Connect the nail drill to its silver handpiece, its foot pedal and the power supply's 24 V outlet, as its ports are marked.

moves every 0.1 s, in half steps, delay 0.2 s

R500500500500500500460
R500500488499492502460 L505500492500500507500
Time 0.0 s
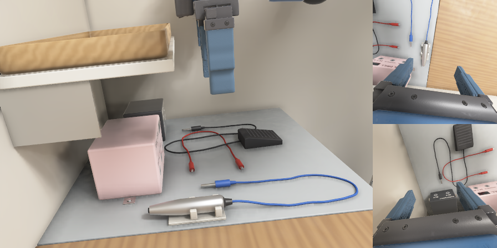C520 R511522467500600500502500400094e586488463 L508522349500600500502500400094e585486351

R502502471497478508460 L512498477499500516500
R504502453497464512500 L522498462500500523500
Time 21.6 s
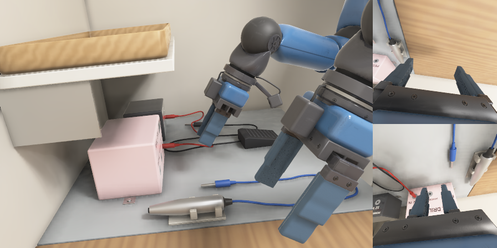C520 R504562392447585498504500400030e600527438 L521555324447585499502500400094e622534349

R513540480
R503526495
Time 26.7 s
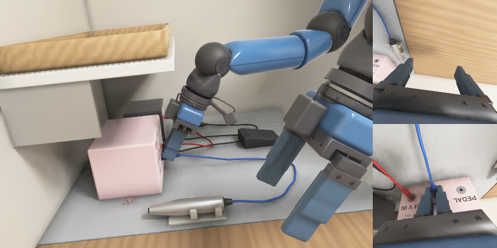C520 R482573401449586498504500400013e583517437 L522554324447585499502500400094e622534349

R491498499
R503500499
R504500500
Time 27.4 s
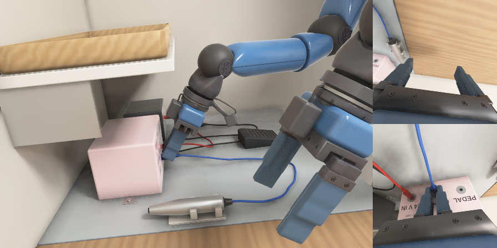C520 R482573401447585497504500400013e585519438 L521555324447585499502500400094e622534349

hold
hold
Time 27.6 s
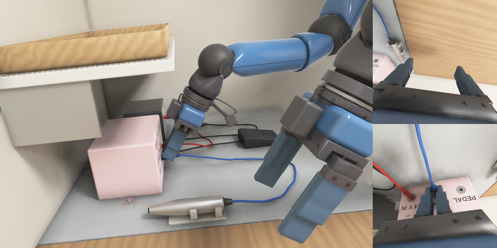C520 R482573401447585497505499400013e585519438 L521555324447585499502500400094e622534349

R504496500500502500500
R520478503500506500500
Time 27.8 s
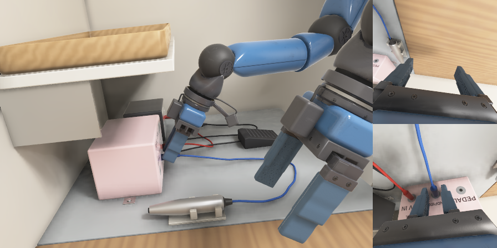C520 R482573401447585497505499400030e585519438 L521555324447585499502500400094e622534349

R537458509500508500496
R549452535502510501500
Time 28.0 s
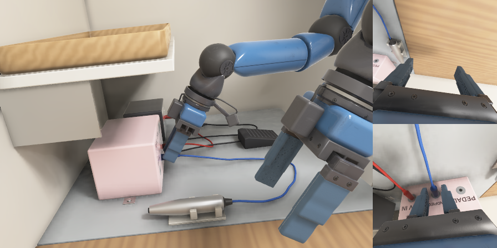C520 R482573401447585497505499400030e585519438 L521555324447585499502500400094e622534349

R552458563501514498500
R545476587501514498500
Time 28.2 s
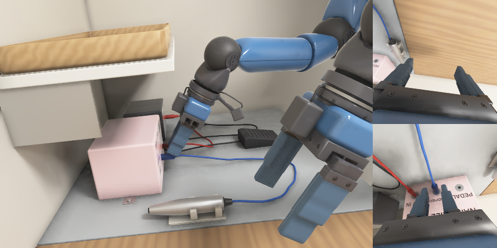C520 R485569401447585498502499400030e589522439 L521555324447585499502500400094e622534349

R535492602500512500500
R529500608500510500500
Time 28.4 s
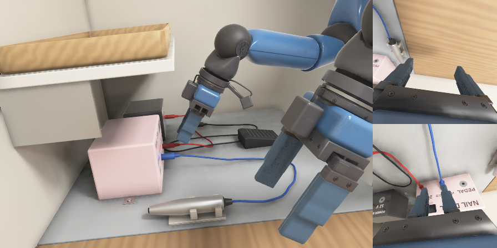C520 R491564406447585501498500400030e594525442 L521555324447585499502500400094e622534349

R529500608500510500500
R530500606500510500500
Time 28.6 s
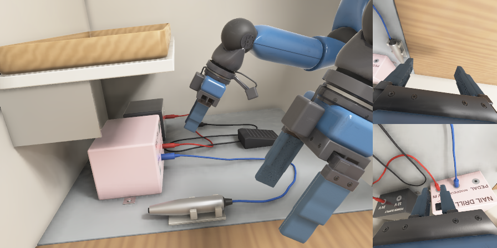C520 R496562419447585504492500400026e600528447 L521554324447585499502500400094e622534349

R530500606501510498500
R530500606503510499500
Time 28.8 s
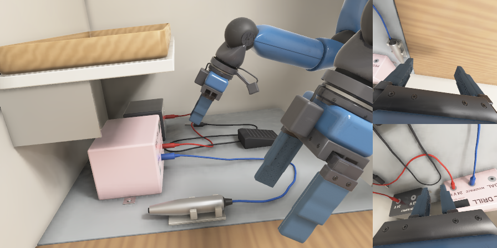C520 R500562431447585505489499401026e605531452 L521555324447585499502500400094e622534349

R530502603502510501500
R525514600500510500500
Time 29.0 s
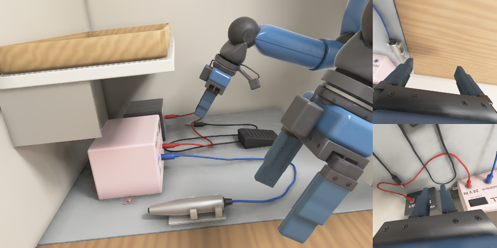C520 R503562443448585507485499401026e609532456 L521555324447585499502500400094e622534349

R519526590500510500500
R510536560
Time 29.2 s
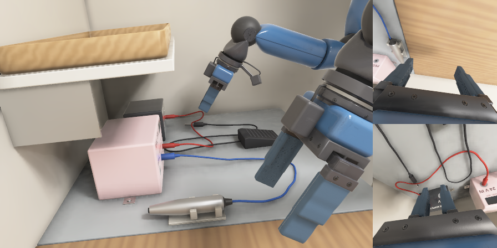C520 R507562454448585510481500402026e614534458 L521555324447585499502500400094e622534349

R498540529
R496526510
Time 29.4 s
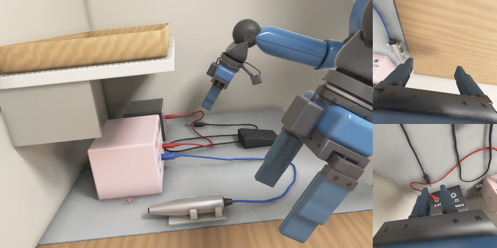C520 R509565465448585511478499402026e617534460 L521554324447585499502500400094e622534349

R499508502
hold
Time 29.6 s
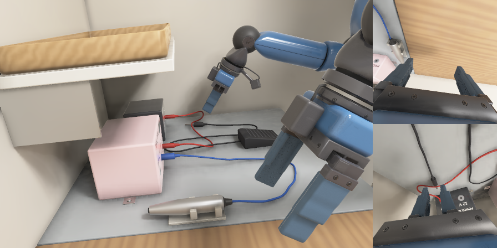C520 R509570468448585511477499403026e618534461 L521554324447585499502500400094e622534349

hold
R486518503500494500500
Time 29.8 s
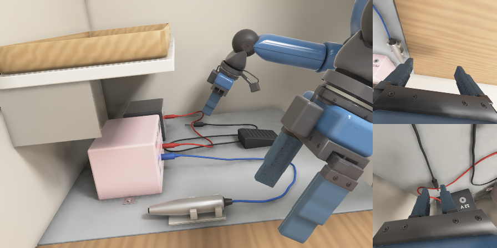C520 R509571469448585512477500403026e618534461 L521555324447585499502500400094e622534349

R471536505501490498500
R469538504501492498500
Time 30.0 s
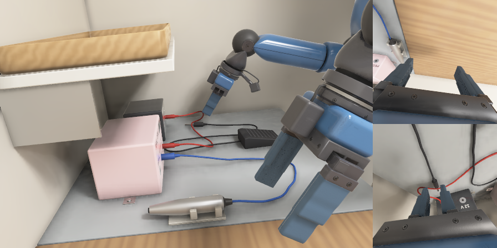C520 R508571469448585511478500402026e618534461 L521554324447585499502500400094e622534349

R475532503502496501500
R483524504
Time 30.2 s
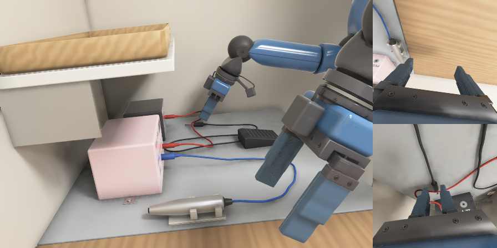C520 R506575469449585510481500402026e615534461 L521554324447585499502500400094e622534349

R489512503
R494504501
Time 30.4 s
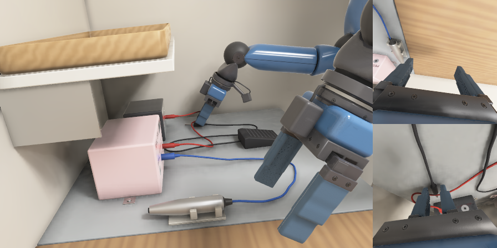C520 R503579470448585510483501402026e613533461 L521555324447585499502500400094e622534349

hold
hold
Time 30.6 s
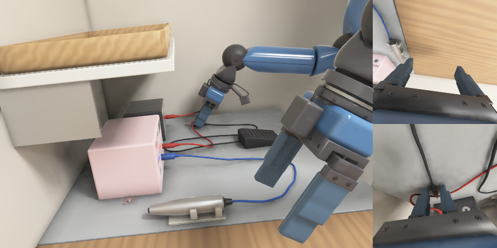C520 R501580470448585510483501402026e612533461 L521555324447585499502500400094e622534349

R502500501498500499474
hold
hold
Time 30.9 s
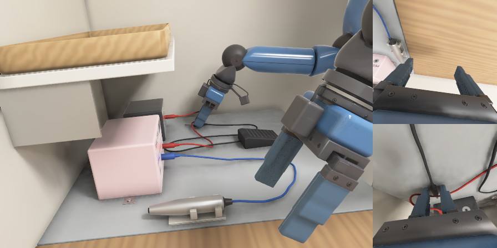C520 R501581470448585510483501402026e611533461 L521555324447585499502500400094e622534349

R501500498
hold
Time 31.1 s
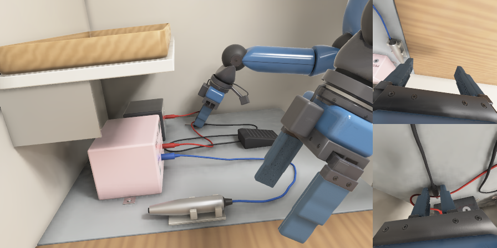C520 R501581470448585509483500402026e611533462 L521555324447585499502500400094e622534349

hold
R500500500
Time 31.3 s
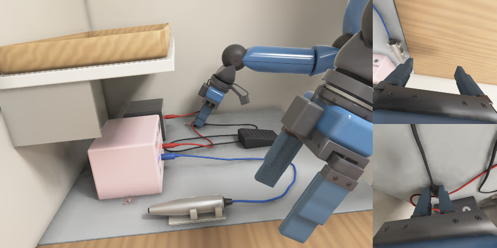C520 R501581470448585509483500402015e611533462 L521554324447585499502500400094e622534349

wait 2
R524494496
R546486494
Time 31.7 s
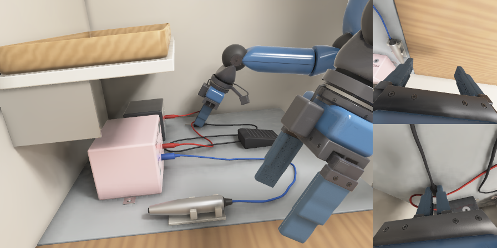C520 R501581470448585509483500402013e611533461 L521554324447585499502500400094e622534349

R553466491502498501500
R546446486502494501500
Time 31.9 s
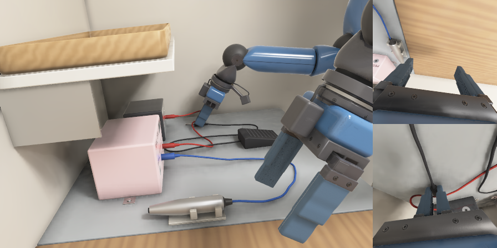C520 R503580469449585509483500402013e613533461 L521555324447585499502500400094e622534349

R527436468500492500500
R508436446500490500500
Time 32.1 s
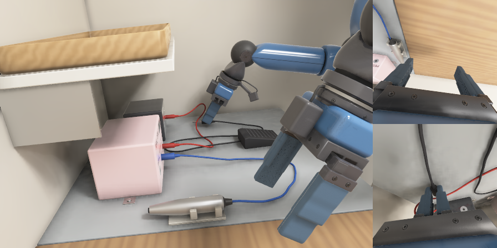C520 R508578469448585509483500401013e619535461 L521555324447585499502500400094e622535349

R493458420500490500500
R485486403498492499500
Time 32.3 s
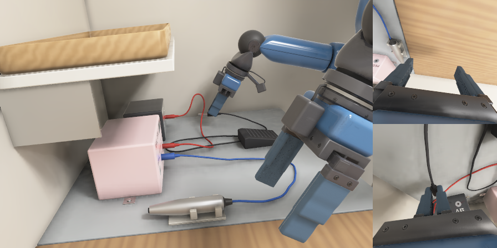C520 R512572467448585508485501401013e622535461 L521554324447585499502500400094e622534349

R481500398498494499500
R482502397499494502500
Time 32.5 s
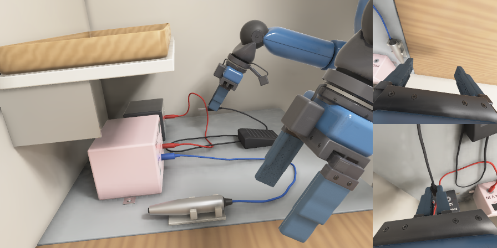C520 R512565457447585506490501401013e620535460 L521554324447585499502500400094e622534349

R484500398499494502500
R485500399500494500500
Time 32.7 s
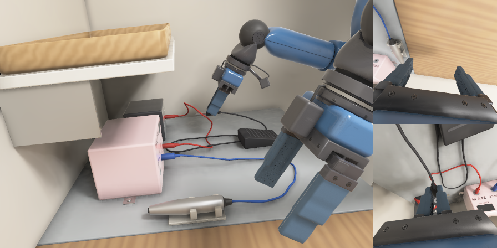C520 R510565446448585505492501400013e617534458 L521555324447585499502500400094e622534349

R484502398498494499500
R484502398498492499500
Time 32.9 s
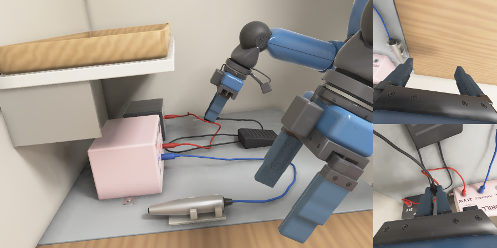C520 R509565437447585504494501400013e614533455 L521555324447585499502500400094e622534349

R484500398499492502500
R484500398499494502500
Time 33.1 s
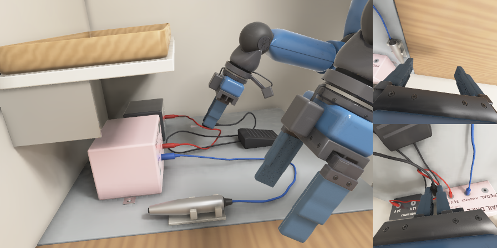C520 R506565423447585503496501400013e609532451 L521554324447585498502499400094e622534349

R483502400498494499500
R480504403498494499500
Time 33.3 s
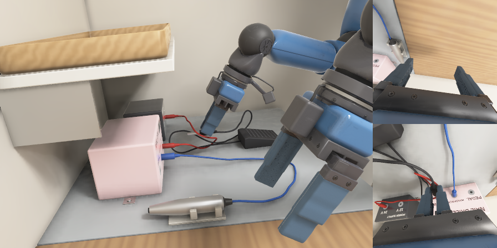C520 R505566415447585501498501400013e605530447 L521555324447585498502500400094e622534349

R472512416499494502500
R465522436499494502500
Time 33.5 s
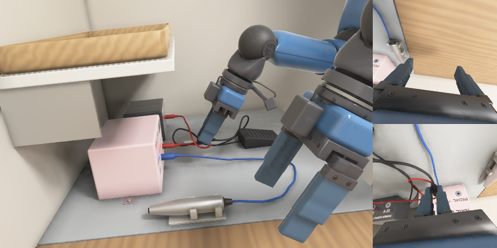C520 R502566401447585500501501400013e601528442 L521554324447585498502499400094e622534349

R463526458
R467526482
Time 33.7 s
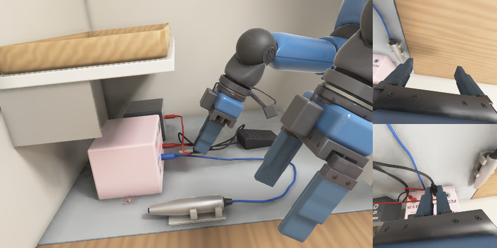C520 R500567394447585500501501400013e596525437 L521554325447585498502499400094e622534349

R480516497
hold
